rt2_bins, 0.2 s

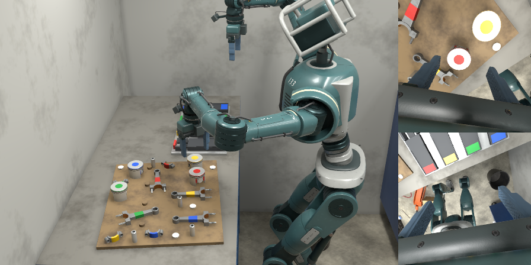R 369 -194 358, 0 0 -100, 0 -100 0, 110. L 437 210 135, 0 0 -100, -71 -70 0, 80. Base. Camera 16 1644 1025, 24 -84 -48, -97 -25 -4

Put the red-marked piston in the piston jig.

0 128 128 128 128 128 128 0 124 140 107 127 128 116 70 128 128 128
